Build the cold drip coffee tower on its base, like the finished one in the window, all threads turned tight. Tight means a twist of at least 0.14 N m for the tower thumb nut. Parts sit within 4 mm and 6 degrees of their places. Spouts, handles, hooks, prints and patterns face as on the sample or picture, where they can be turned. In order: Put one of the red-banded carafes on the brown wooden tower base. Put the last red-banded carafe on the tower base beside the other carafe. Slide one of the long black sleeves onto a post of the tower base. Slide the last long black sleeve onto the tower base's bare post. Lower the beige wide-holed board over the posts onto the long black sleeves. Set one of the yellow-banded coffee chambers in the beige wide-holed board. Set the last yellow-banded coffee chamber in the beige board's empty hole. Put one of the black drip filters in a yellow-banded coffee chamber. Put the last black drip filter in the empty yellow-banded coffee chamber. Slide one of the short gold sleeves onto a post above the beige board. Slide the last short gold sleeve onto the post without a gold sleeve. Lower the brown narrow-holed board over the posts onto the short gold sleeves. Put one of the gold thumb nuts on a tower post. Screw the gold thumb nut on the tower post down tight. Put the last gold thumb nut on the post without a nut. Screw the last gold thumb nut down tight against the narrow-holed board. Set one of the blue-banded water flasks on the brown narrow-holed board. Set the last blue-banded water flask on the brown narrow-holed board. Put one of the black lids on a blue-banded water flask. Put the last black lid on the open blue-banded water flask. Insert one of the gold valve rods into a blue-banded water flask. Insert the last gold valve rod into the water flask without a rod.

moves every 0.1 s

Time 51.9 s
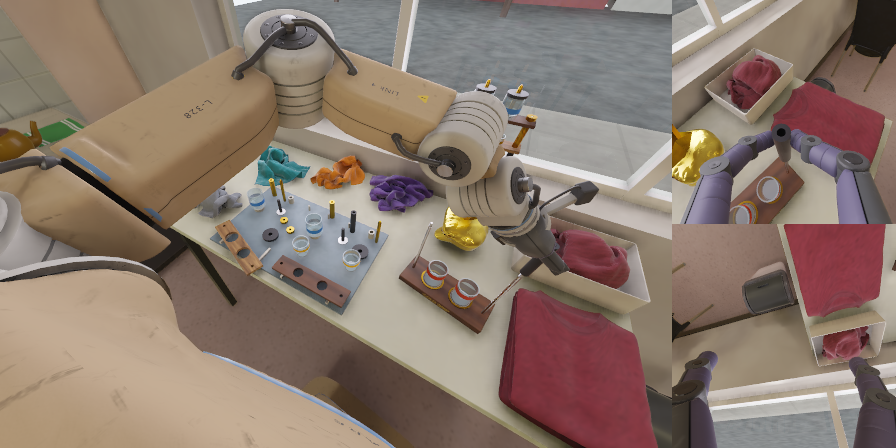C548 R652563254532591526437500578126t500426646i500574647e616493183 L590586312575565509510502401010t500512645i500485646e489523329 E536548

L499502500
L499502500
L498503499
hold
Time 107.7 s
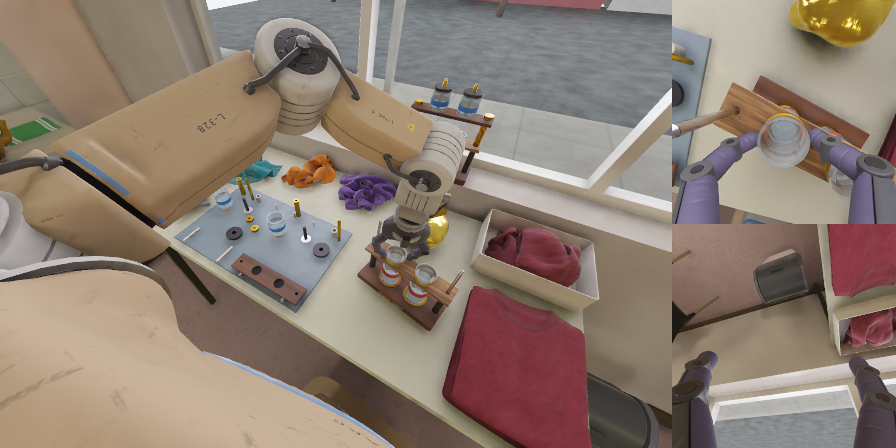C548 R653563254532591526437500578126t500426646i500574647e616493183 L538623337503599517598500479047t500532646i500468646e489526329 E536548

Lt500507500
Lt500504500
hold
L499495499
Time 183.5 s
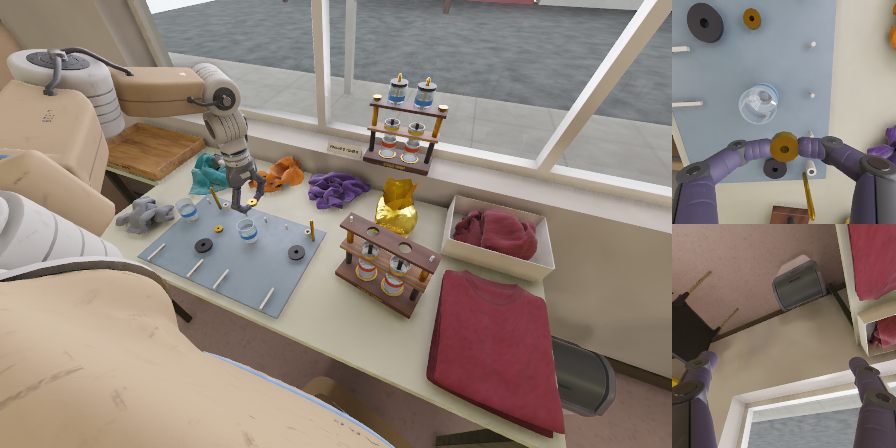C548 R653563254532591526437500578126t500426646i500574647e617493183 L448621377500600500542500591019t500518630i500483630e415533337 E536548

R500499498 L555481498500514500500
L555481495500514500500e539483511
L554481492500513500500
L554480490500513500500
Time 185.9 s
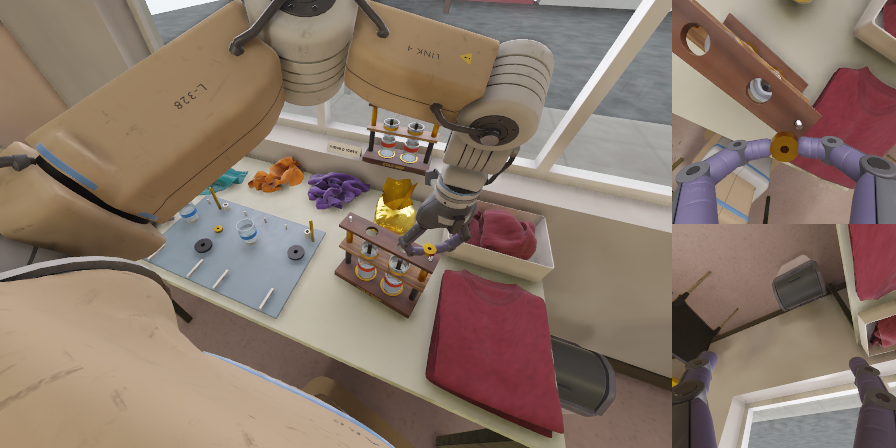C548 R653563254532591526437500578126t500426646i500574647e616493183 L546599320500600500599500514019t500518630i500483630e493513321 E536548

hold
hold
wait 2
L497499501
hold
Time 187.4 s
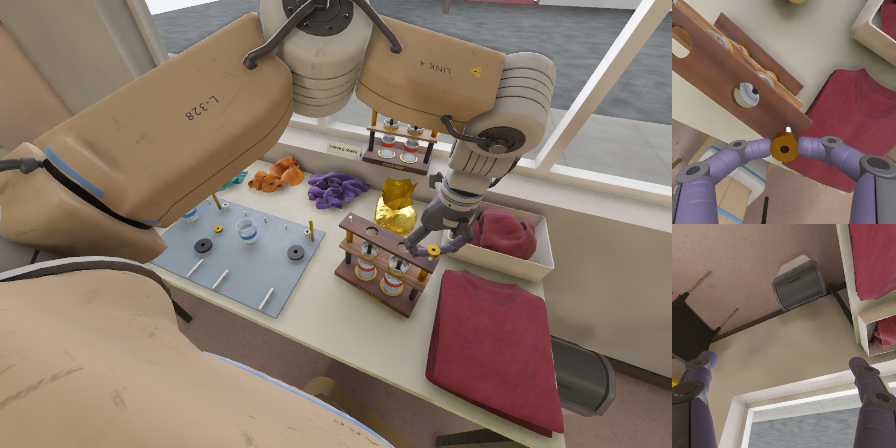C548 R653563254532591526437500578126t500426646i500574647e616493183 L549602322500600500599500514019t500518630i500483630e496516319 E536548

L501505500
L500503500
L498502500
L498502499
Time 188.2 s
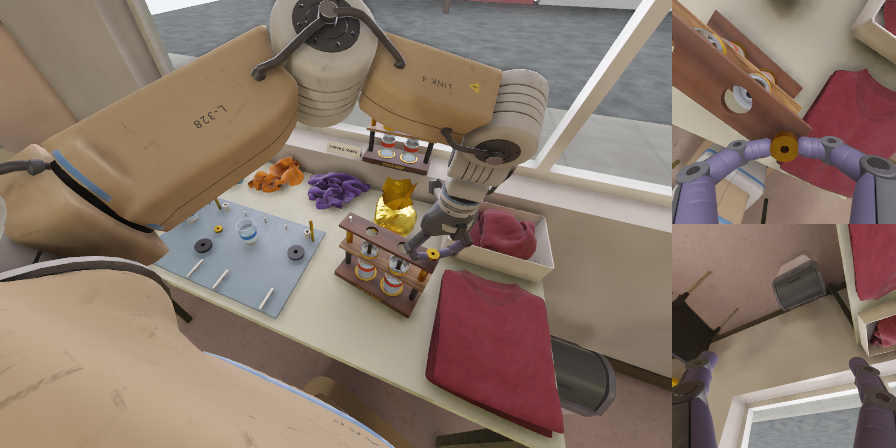C548 R653563254532591526437500578126t500426646i500574647e616493183 L550606322500600500599500514019t500518630i500483630e497518319 E536548

hold
L498501499
L498503499
hold
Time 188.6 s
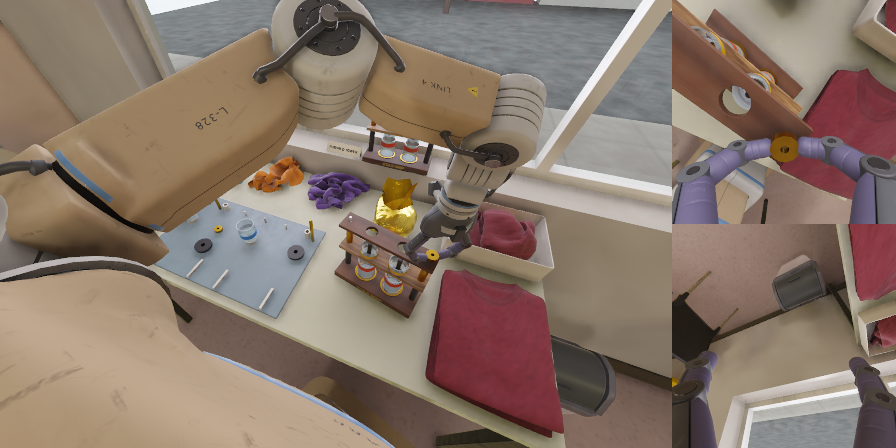C548 R653563254532591526437500578126t500426646i500574647e616493183 L550607322500600500599500514019t500518629i500483630e498519319 E536548

hold
hold
L498500500500521500500t500491495i500516491
L498500500500542500500
L498499500500552500500t500489495i500517490
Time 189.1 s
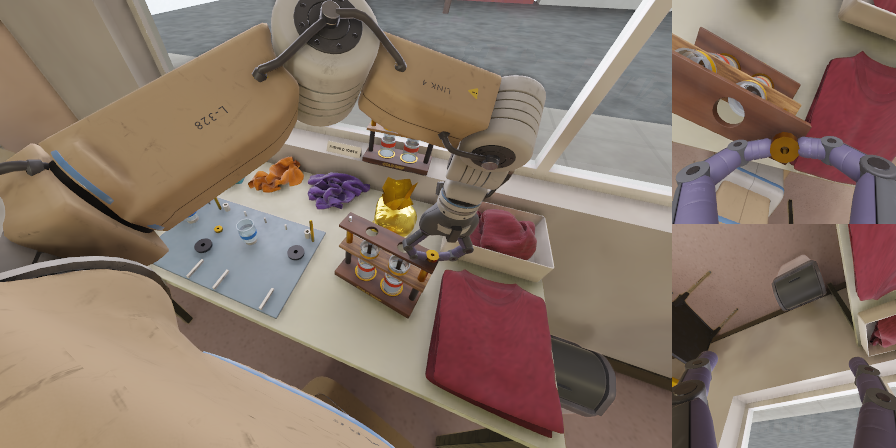C548 R653563254532591526437500578126t500426646i500574647e616493183 L550607322500600500599500485018t500518629i500484630e498517318 E536548

L498499500500552500500i500517491
L498499500500553500500
L498499500500553500500
L498499500500552500500e502499497
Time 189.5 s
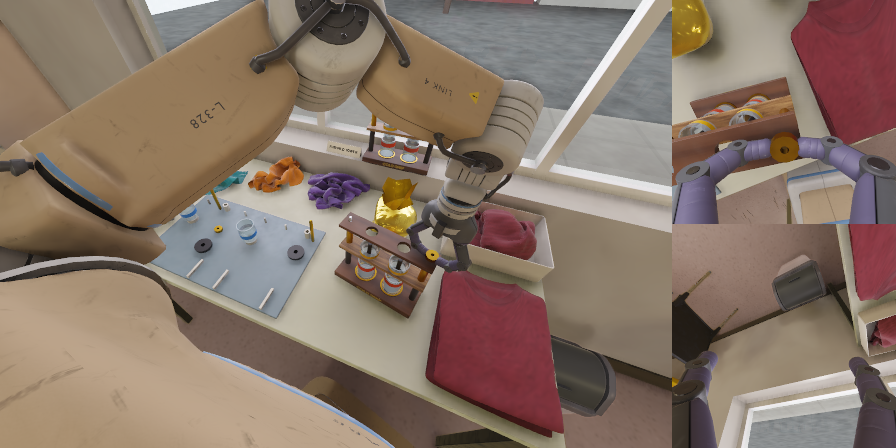C548 R653563254532591526437500578126t500426646i500574647e616493183 L550607322500600500561500421018t500518629i500484630e498513316 E536548

L499499500500552500500
L499499500500552500500
L499499500500550500500t500492497i500513494
L499499500500533500500t500497499i500505498
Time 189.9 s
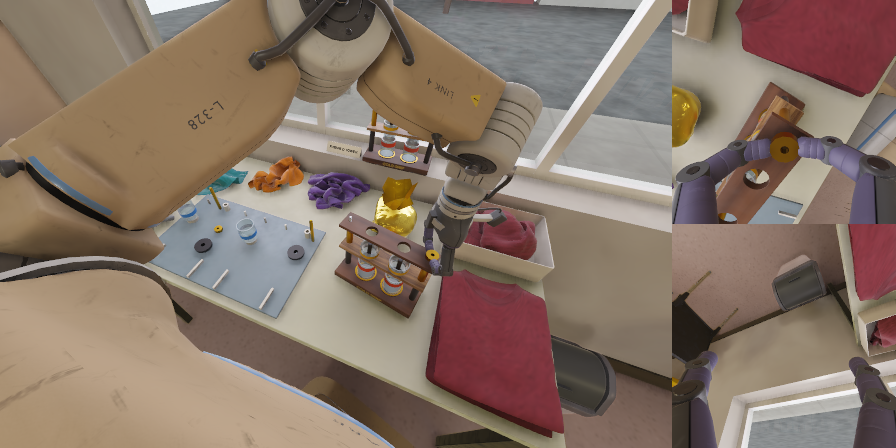C548 R653563254532591526437500578126t500426646i500574647e616493183 L550607323500600500492500400018t500518629i500484630e499511314 E536548

L498499500500510499500t500501500i500499500
L498499499500480499500t500503500i500497500
L498499499500456500500t500505500i500496500
L499498500500444500500t500506501i500494500
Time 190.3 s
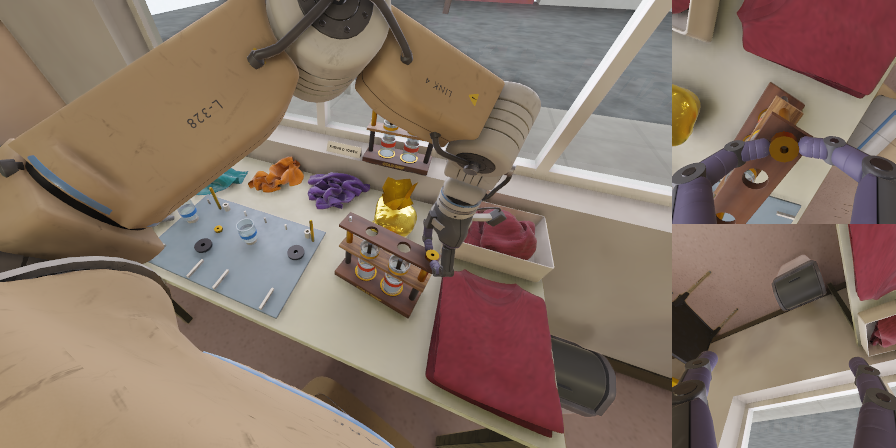C548 R653563254532591526437500578126t500426646i500574647e616493183 L550607322500600500512500401025t500521630i500480630e498512315 E536548

L499498500500443500500t500504500i500494500
L498498499500443500500i500496500
L498498499500443500500i500499500
L498498500500443500500
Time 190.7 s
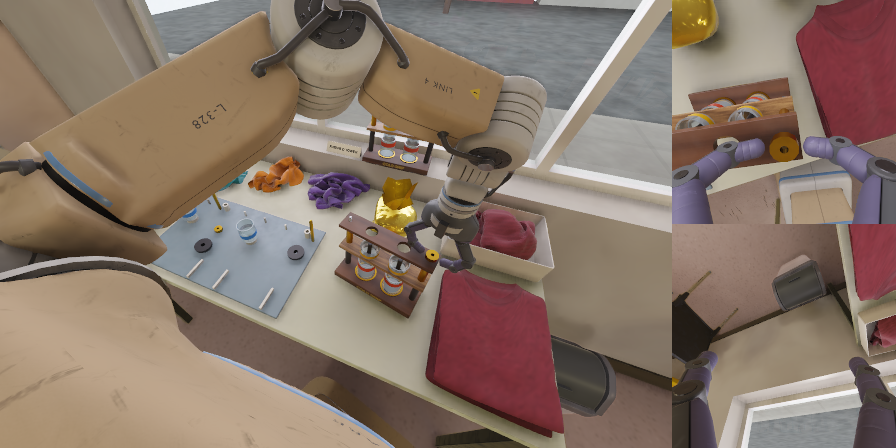C548 R653563254532591526437500578126t500426646i500574647e616493183 L550607322500600500581500441034t500525630i500475630e498516318 E536548

L498498499500442500500
L498498499500442500500
L498498499500442500500e502503499
L498497499500442500500e502498497
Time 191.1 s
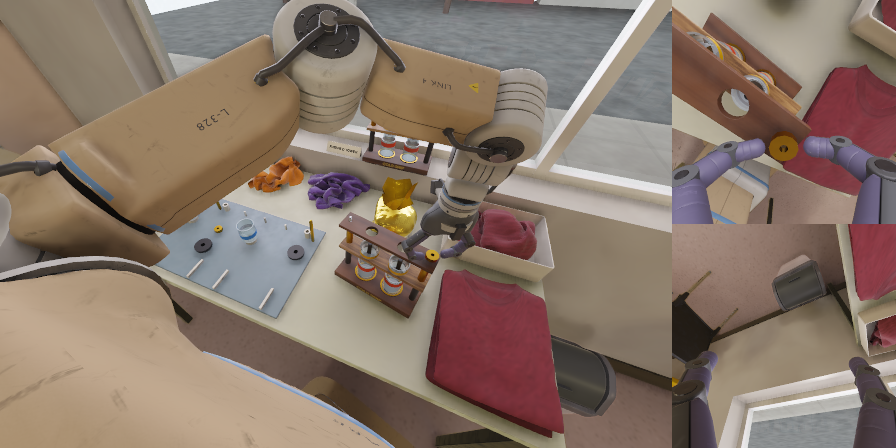C548 R653563254532591526437500578126t500426646i500574647e616493183 L550606322500600500598500520033t500525630i500476630e498520319 E536548

L498497499500442500500e502498497
L498498500500442500500e502501498
L498498500500443500500e502501498
L498498499500443500500e502501498
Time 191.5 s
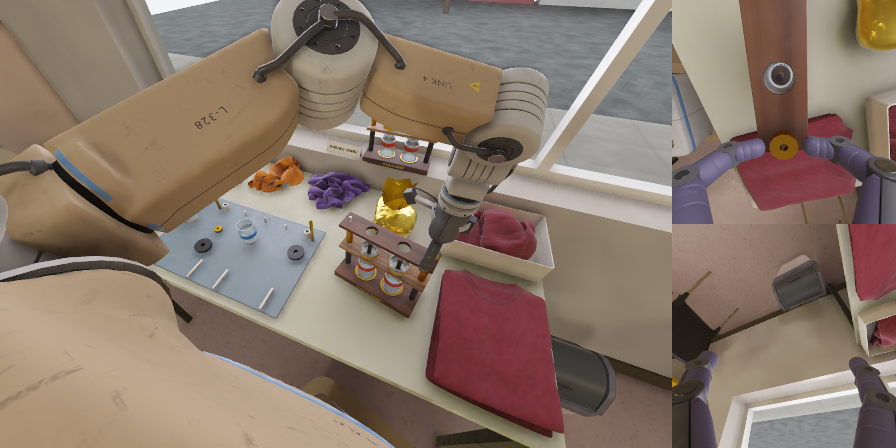C548 R653563254532591526437500578126t500426646i500574647e616493183 L550606322500600500551500586033t500525630i500476630e498519319 E536548

L498497499500443500500e502500498
L498498500500443500500e502500498
L499498500500441500500e502501498
L499499499500442500500e502502498
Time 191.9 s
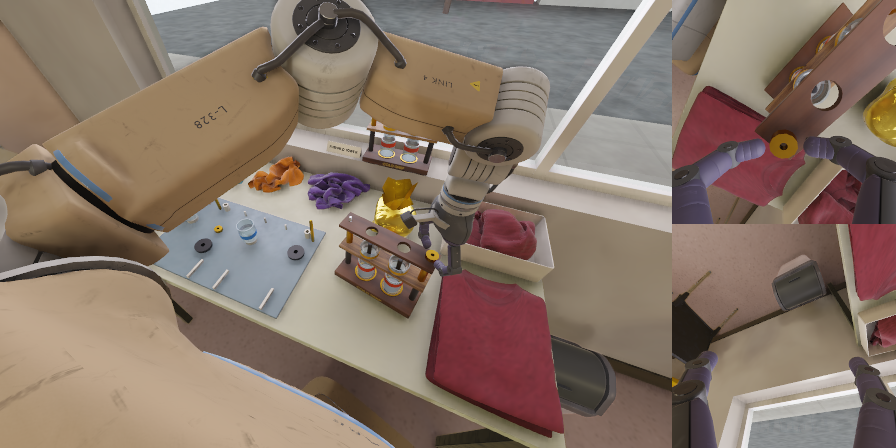C548 R653563254532591526437500578126t500426646i500574647e616493183 L550605322500600500471500596033t500525630i500476630e498519319 E536548

L498498499500442500500e502503499
L498498499500443500500e502503499
L498499500500441500500e501501499
L498499499500442500500e502501498
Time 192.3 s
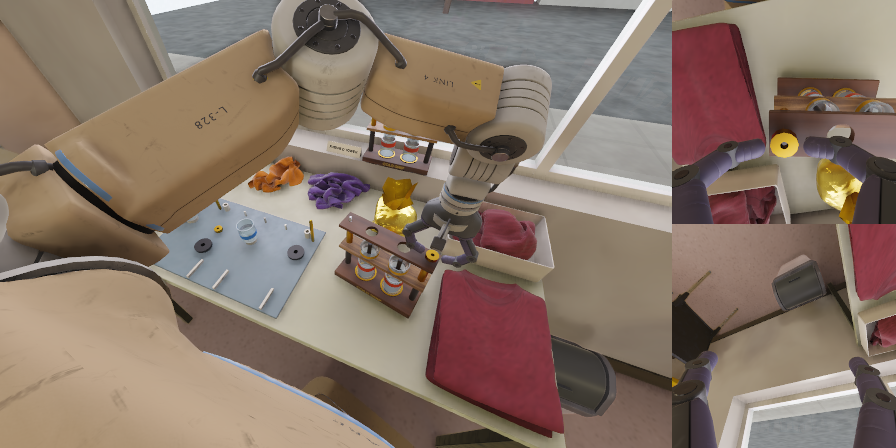C548 R653563254532591526437500578126t500426646i500574647e616493183 L550605322500600500409500542033t500525630i500476630e498519319 E536548

L498499499500442500500e501501499
L498499499500442499500e502502499
L498499500500442499500t500494500i500505500e502502499
L498498500500441500500
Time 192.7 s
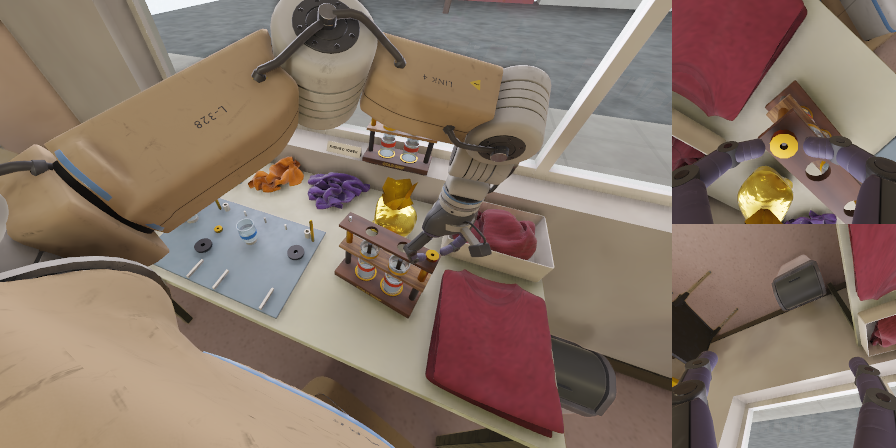C548 R653563254532591526437500578126t500426646i500574647e616493183 L550605322500600500407500462032t500524630i500476630e498519319 E536548

L498499500500445500500e502506500
L498499499500464500500t500498500i500505500
L498499500500484500500t500499500i500505500
Lt500503500i500502500
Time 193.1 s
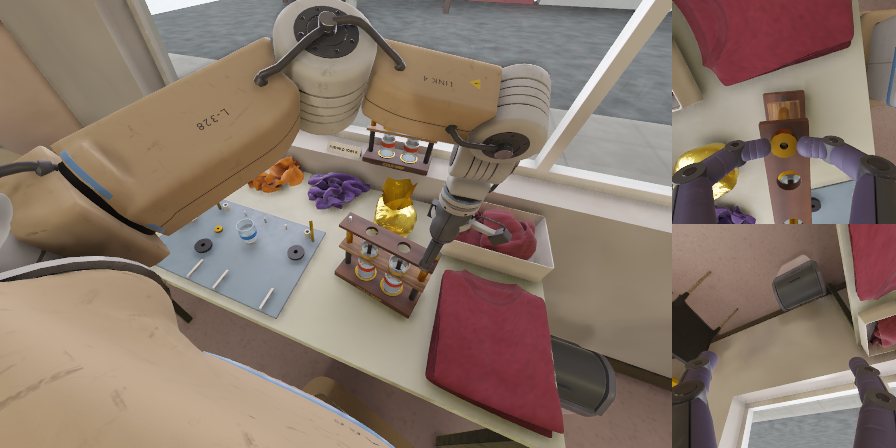C548 R653563254532591526437500578126t500426646i500574647e616493183 L550605322500600500440500420022t500520630i500481631e498521319 E536548

L498499499t500499498i500505497
Lt500494497i500511494
Lt500492496i500513492
L498499499500504500500t500492496i500515492
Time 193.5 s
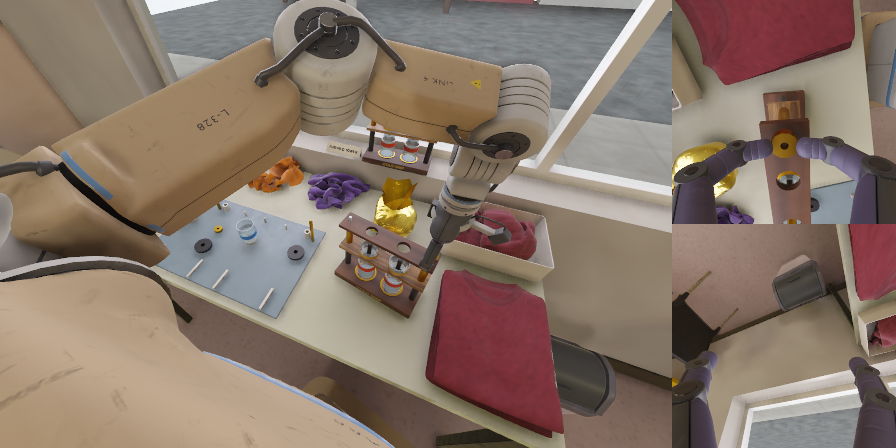C548 R652563254532591526437500578126t500426646i500574647e616493183 L550605322500600500440500420020t500519629i500483630e498521319 E536548

L498499499500523499500
L498499499500544499500t500490496i500517491
L498499499500555500500
L498499499500558500500
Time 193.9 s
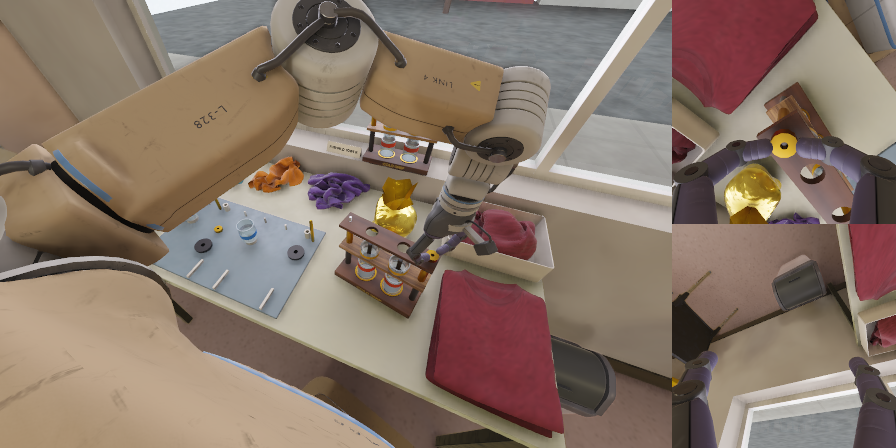C548 R653563254532591526437500578126t500426646i500574647e616493183 L550605322500600500405500469020t500519629i500482630e498518319 E536548

L498499499500559500500i500518491
L498499499500559500500e502488492
L498499499501557500500
L498499499500558500500
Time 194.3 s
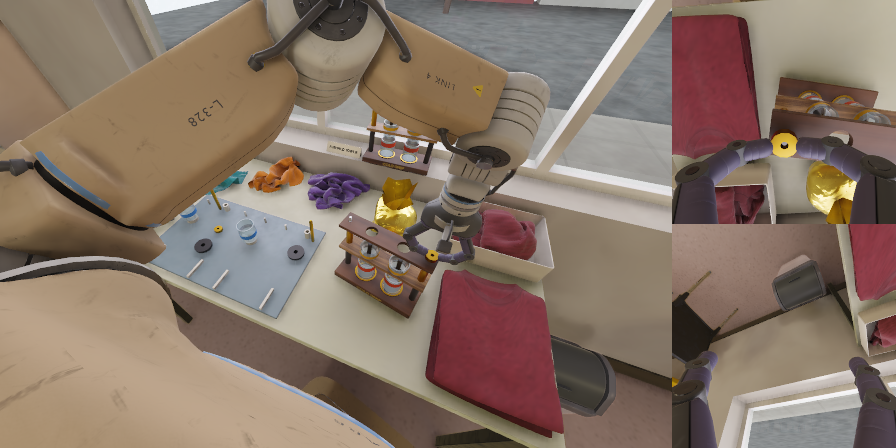C548 R653563254532591526437500578126t500426646i500574647e616493183 L550605322500600500414500551020t500519629i500483631e498513316 E536548

L498500499500558500500e501500498
L498500499500558500500e501504500
L498500499500558500500
L498500499500557500500e502502499
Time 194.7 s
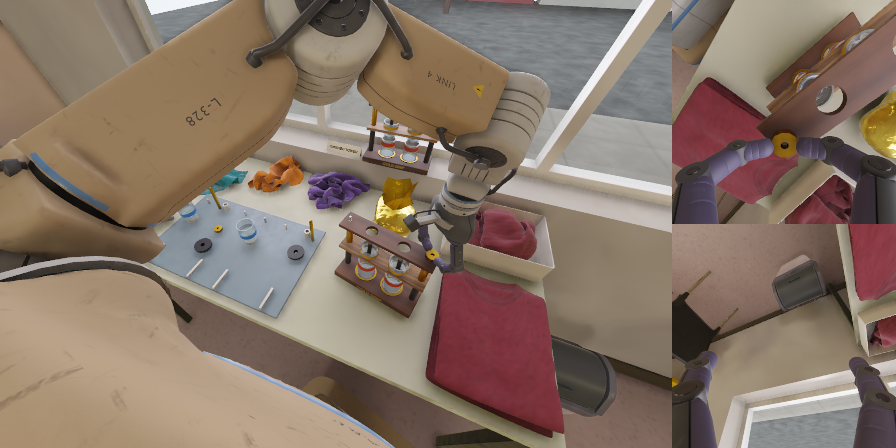C548 R653563254532591526437500578126t500426646i500574647e616493183 L550605322500600500479500598020t500519629i500483631e498512315 E536548

L498500499500557499500e501503501
L498500500500558499500e501503501
L498500500500558500500e502503499
L498500499500559500500e502504500
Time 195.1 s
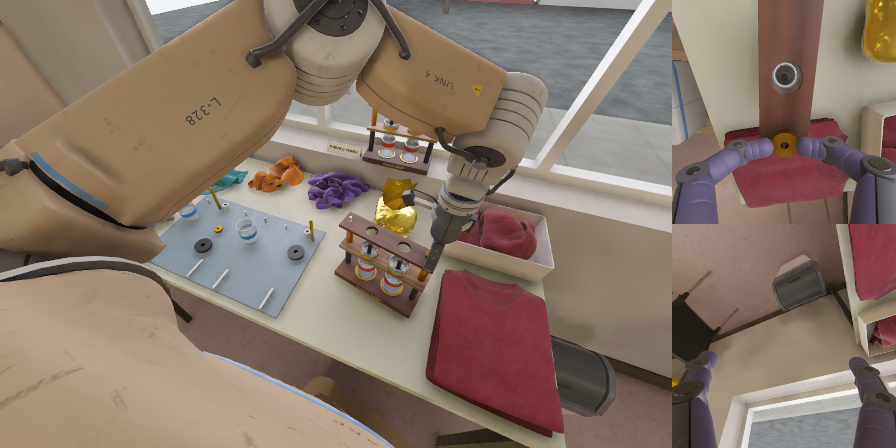C548 R653563254532591526437500578126t500426646i500574647e616493183 L550605322500600500559500581020t500519629i500483631e498512316 E536548

L498500499500558500500
L498500499500557500500e502503499
L498500499500558500500e502504500
L498500499500558500500e502504500
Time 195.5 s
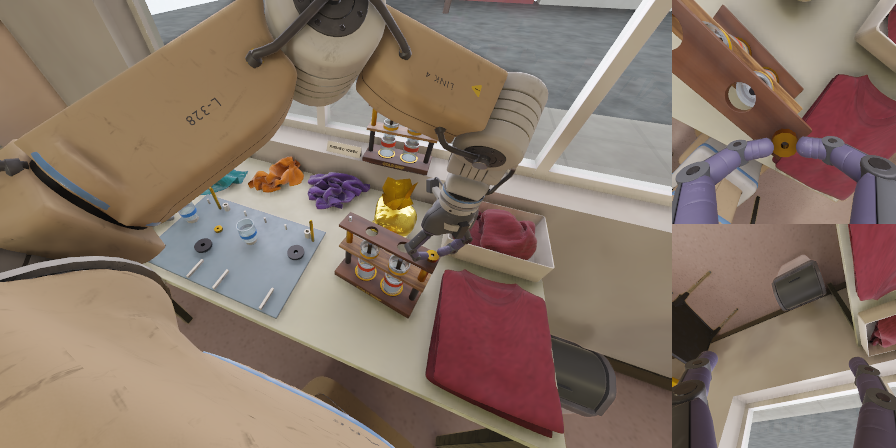C548 R653563254532591526437500578126t500426646i500574647e616493183 L550605322500600500599500511020t500519629i500483631e498512316 E536548

L499500499500558500500e502503499
L498500499500558500500e502503499
L498500499500557500500e502502499
L498500499500557500500e502503499
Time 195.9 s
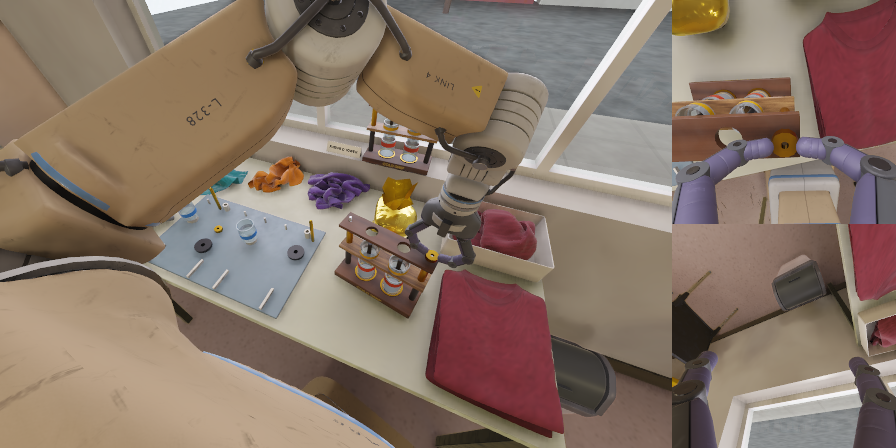C548 R653563254532591526437500578126t500426646i500574647e616493183 L550605322500600500575500434020t500519629i500483631e498512316 E536548

L498500499500558500500e502503499
L498500499500557500500e502503499
L498500499500558500500
L498500499500554500500t500492496i500514492
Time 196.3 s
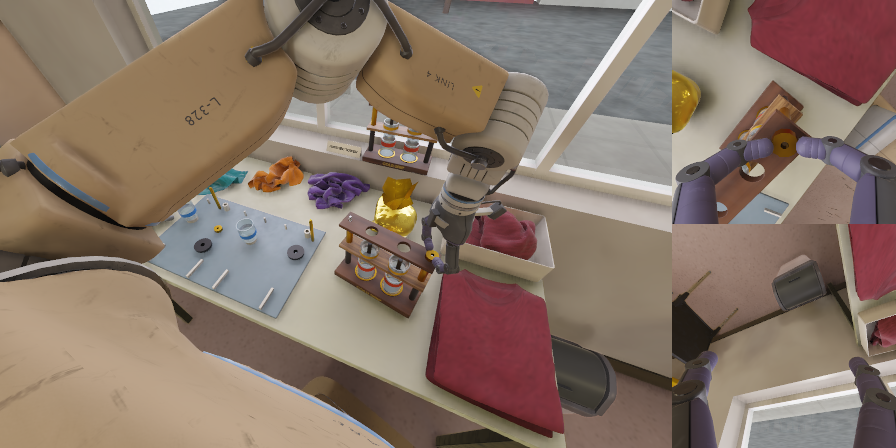C548 R652563254532591526437500578126t500426646i500574647e616493183 L550605322500600500502500400020t500519629i500483631e498511315 E536548

L498500499500536500500t500497499i500505498
L498500499500511500500t500501500i500499500
L498499499500481500500t500504500i500497500
L498499499500456499500t500505500i500496500
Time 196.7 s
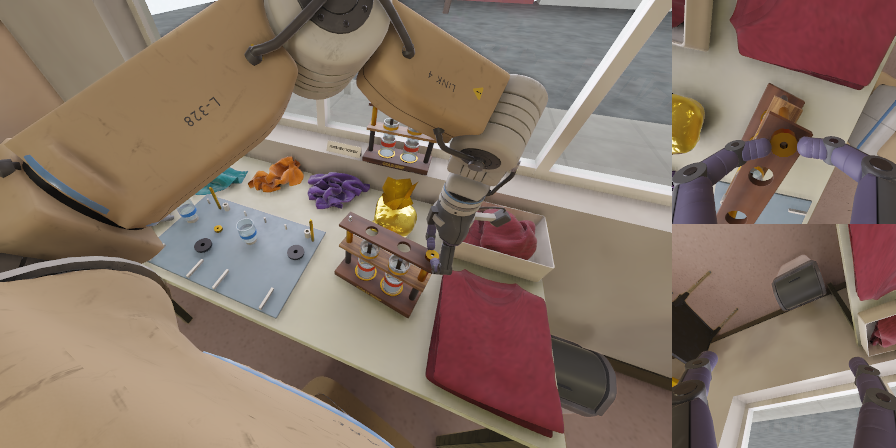C548 R652563254532591526437500578126t500426646i500574647e616493183 L550605322500600500500500400024t500521629i500481631e498510314 E536548

L498499499500444499500t500503500
L498499500500441500500
L499499500500442500500i500499500
L499499499500442500500
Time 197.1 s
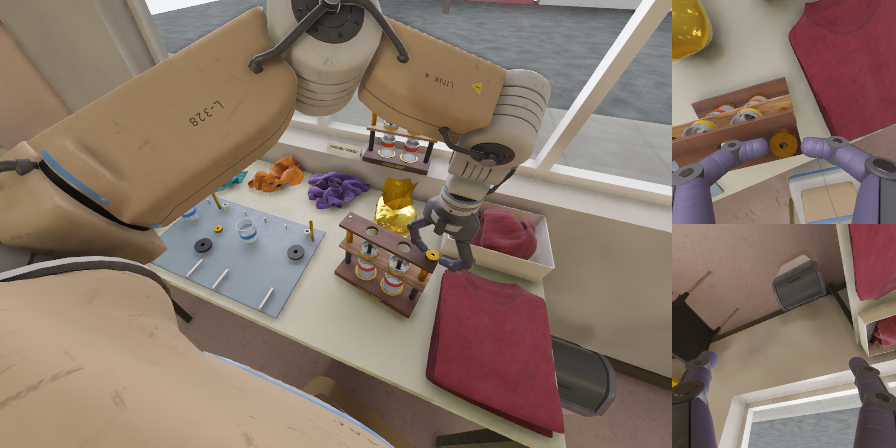C548 R653563254532591526437500578126t500426646i500574647e616493183 L550605322500600500574500433028t500523629i500478631e498515317 E536548

L498499499500442500500t500500501
L498499500500441500500
L498499500500443500500e502507501
L498499500500443500500e502502499
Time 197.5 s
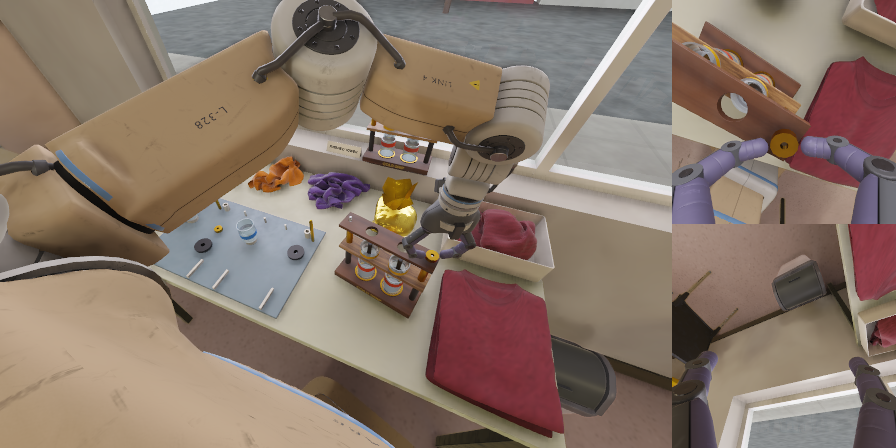C548 R653563254532591526437500578126t500426646i500574647e616493183 L550606322500600500599500511029t500523630i500478631e498519319 E536548

L498498499500443500500e502500498
L498499499500443500500e502501498
L498499499500443500500e502501498
L498499500500443500500e502501498
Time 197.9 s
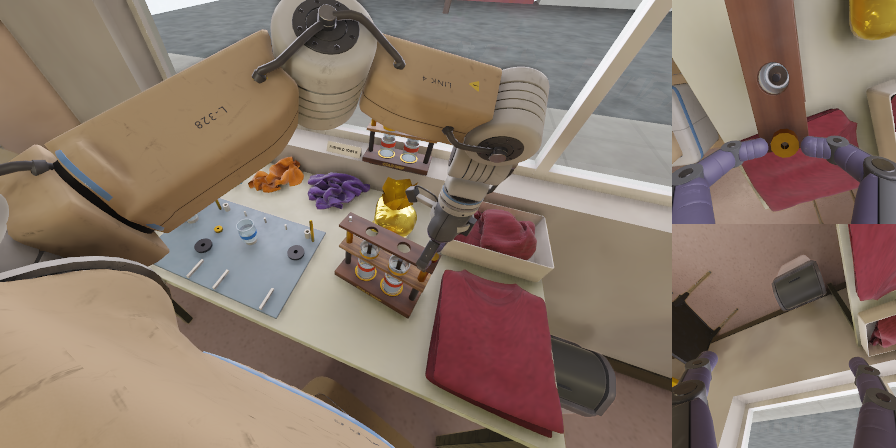C548 R653563254532591526437500578126t500426646i500574647e616493183 L550606322500600500560500580029t500523630i500478631e497519319 E536548

L498498500500443500500e502501498
L499498499500441500500e502501498
L499499499500443500500e503501497
L498499499500443500500e502501498
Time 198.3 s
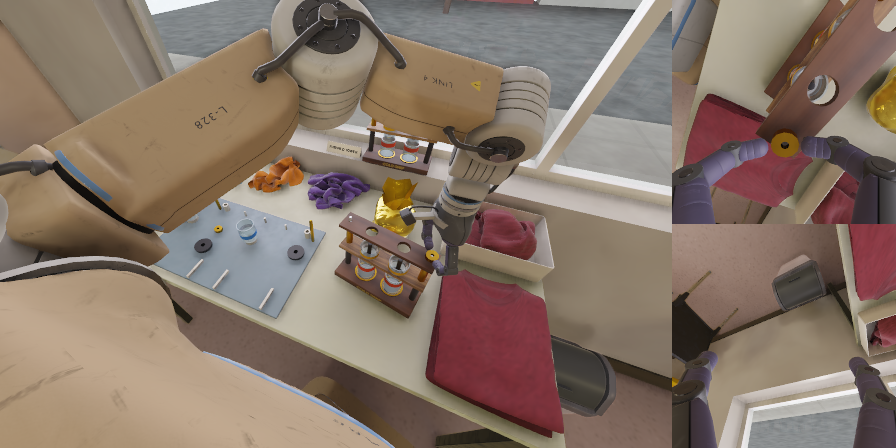C548 R653563254532591526437500578126t500426646i500574647e616493183 L550605322500600500481500598029t500523630i500478631e498519319 E536548

L498499500500442500500e501501499
L498499500500442500500e502503499
L498499500500442500500e502503499
L498499499500442500500e501501499
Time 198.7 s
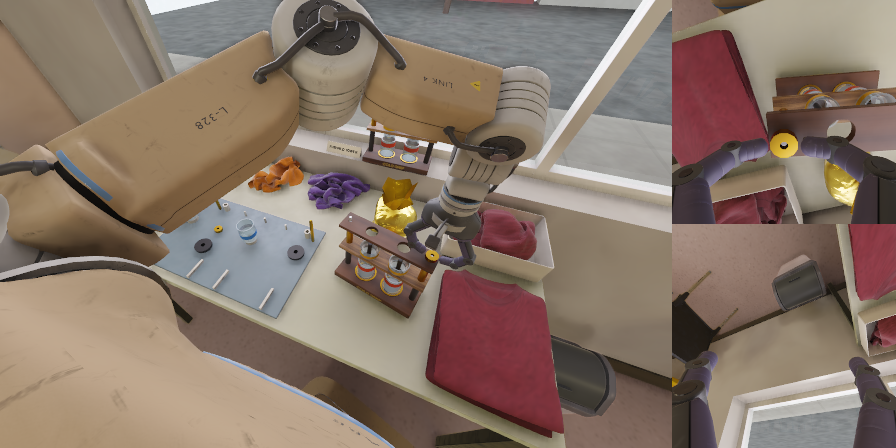C548 R653563254532591526437500578126t500426646i500574647e616493183 L550606322500600500414500551029t500523630i500478631e498519319 E536548

L498499499500442500500e502501498
L498498499500443500500e502501498
L498499499500442499500e501500499
L498499500500442499500t500495500i500506500
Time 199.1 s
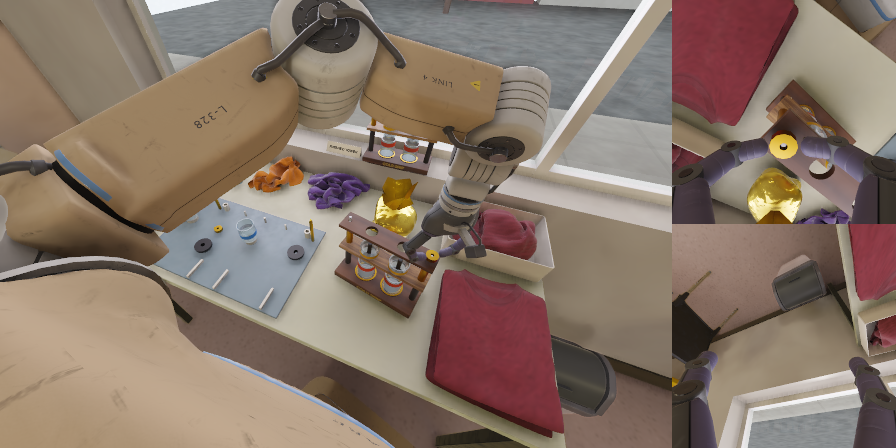C548 R653563254532591526437500578126t500426646i500574647e616493183 L550605322500600500404500471028t500523630i500478631e498519319 E536548

L498499500500442500500e502506500
L498499500500446500500t500495500
L498499499500464500500t500497500i500500499e503503498
L498499499500484500500t500499498i500507496
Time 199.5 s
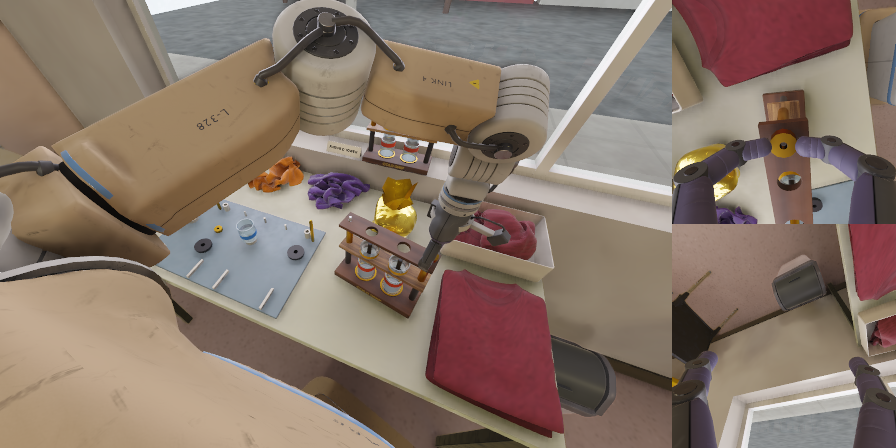C548 R653563254532591526437500578126t500426646i500574647e616493183 L550605322500600500439500420021t500518630i500481631e498521320 E536548

Lt500495496i500514493
Lt500492494i500519490
Li500517491
Lt500490495i500518491
L497499499500504500500
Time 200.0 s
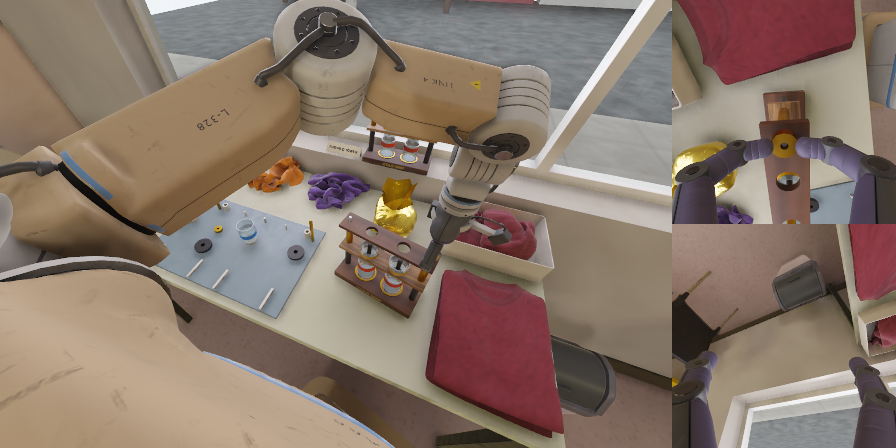C548 R652563254532591526437500578126t500426646i500574647e616493183 L550606322500600500440500420019t500518629i500483630e498521319 E536548

L498499499500524500500
L498499499500545500500i500518490e501490495
L498499499500555500500
L498499499500557500500
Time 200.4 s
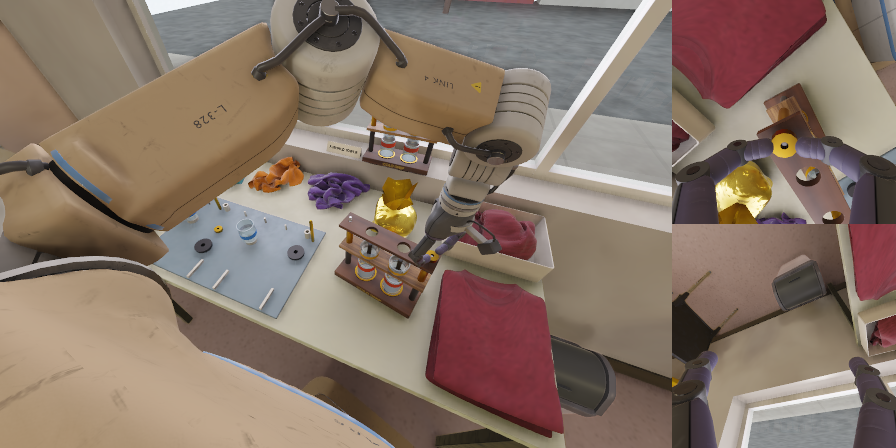C548 R652563254532591526437500578126t500426646i500574647e616493183 L550606322500600500408500460019t500518630i500483631e498517318 E536548

L498499499500559500500
L498499499500559500500
L497499499500558500500
L497499499500557500500e501497497
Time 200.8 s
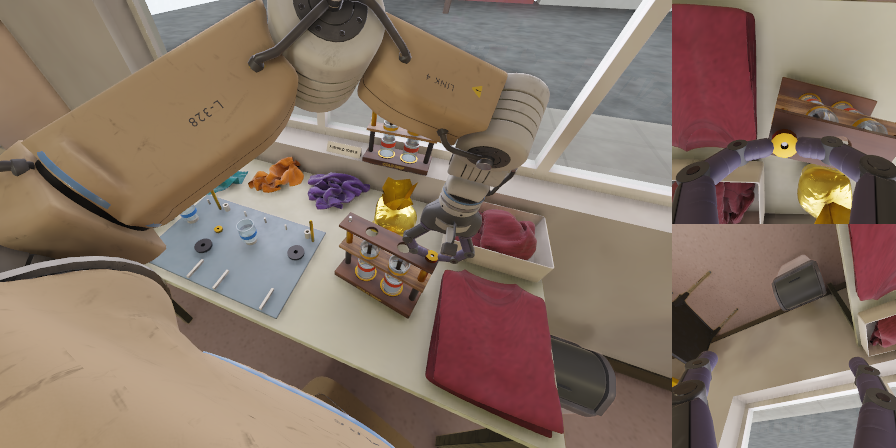C548 R653563254532591526437500578126t500426646i500574647e616493183 L550606322500600500409500542019t500518630i500483631e498513316 E536548

L498499499500557500500
L498499499500558500500e502502498
L498499499500559500500e502505500
L498499500500558500500
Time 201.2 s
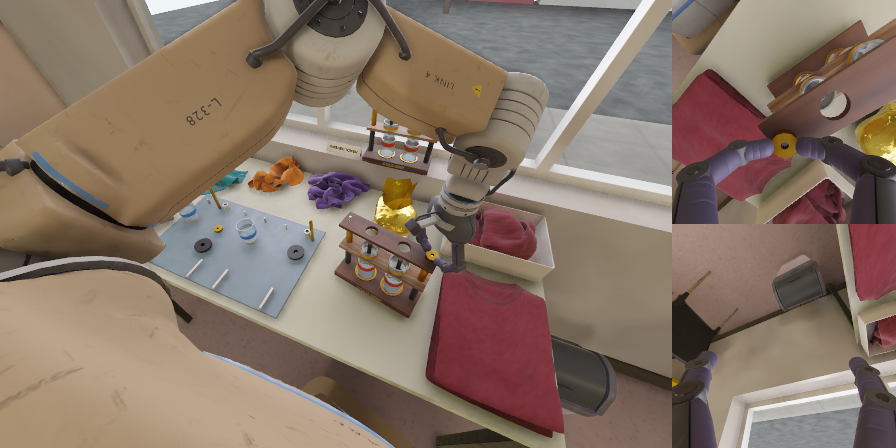C548 R652563254532591526437500578126t500426646i500574647e616493183 L550605322500600500470500595019t500518630i500483631e498513316 E536548

L498500500500557500500e502502499
L498499499500557500500e502504500
L498499500500558500500e501504501
L498500500500558499500
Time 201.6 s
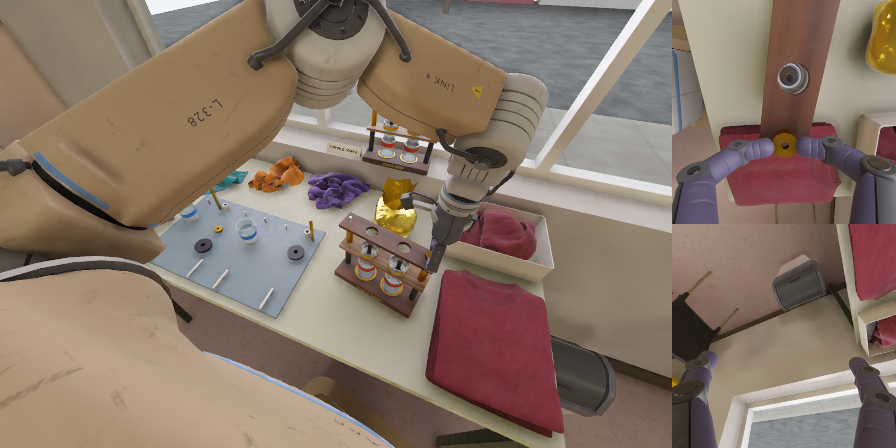C548 R653563254532591526437500578126t500426646i500574647e616493183 L550606322500600500550500586019t500518630i500483631e498513316 E536548

L498500499500557499500e501501499
L498499499500558500500e502503499
L499499499500558500500e503504499
L499500499500559500500e503502498
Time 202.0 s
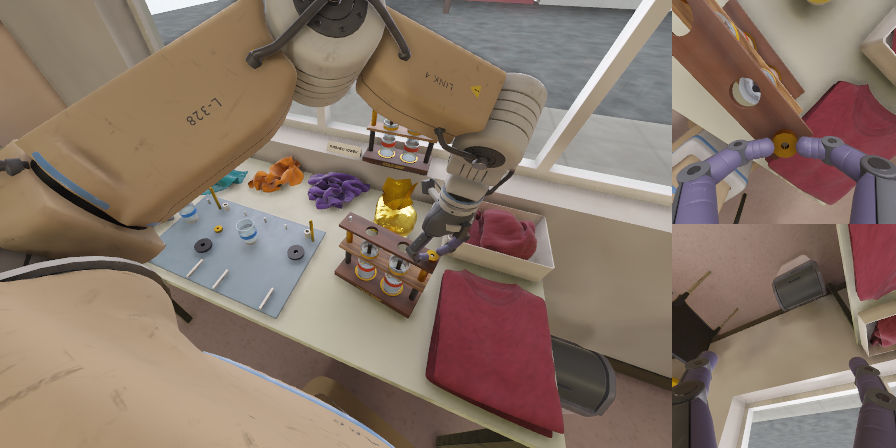C548 R653563254532591526437500578126t500426646i500574647e616493183 L550606322500600500598500522019t500519630i500483631e498512316 E536548

L499500499500558500500e502503499
L499499499500558500500e501502499
L498499499500558500500e502503499
L498500499500559500500e502501498
